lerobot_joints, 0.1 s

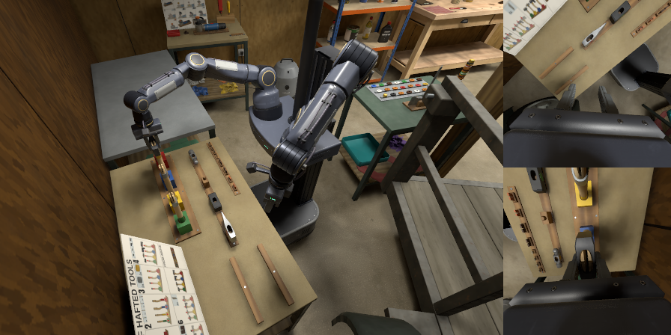R joints 1 71 44 40 -60 88 -62, 656 -93 1015, 1 1 -100, 100 0 1, 27. L joints 46 7 15 101 -11 59 -74, 374 428 1082, 12 -12 -98, -71 -71 0, 43. Torso joints 593. Base. Camera 622 800 1746, -30 -60 -74, -89 45 -1
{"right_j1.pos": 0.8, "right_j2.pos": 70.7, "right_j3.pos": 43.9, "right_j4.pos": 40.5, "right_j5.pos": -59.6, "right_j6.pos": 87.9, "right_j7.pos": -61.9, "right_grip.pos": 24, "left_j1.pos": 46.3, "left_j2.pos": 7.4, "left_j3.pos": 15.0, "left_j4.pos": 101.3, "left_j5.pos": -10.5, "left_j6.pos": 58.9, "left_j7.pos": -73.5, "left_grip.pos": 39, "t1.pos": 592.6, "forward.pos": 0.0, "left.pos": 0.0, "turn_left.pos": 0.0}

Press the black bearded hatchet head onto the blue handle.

{"right_j1.pos": 1.3, "right_j2.pos": 71.7, "right_j3.pos": 43.5, "right_j4.pos": 41.0, "right_j5.pos": -60.1, "right_j6.pos": 86.9, "right_j7.pos": -61.6, "right_grip.pos": 1, "left_j1.pos": 46.1, "left_j2.pos": 7.5, "left_j3.pos": 15.1, "left_j4.pos": 101.0, "left_j5.pos": -10.6, "left_j6.pos": 59.2, "left_j7.pos": -73.3, "left_grip.pos": 39, "t1.pos": 591.6, "forward.pos": 0.2, "left.pos": 0.0, "turn_left.pos": 0.0}
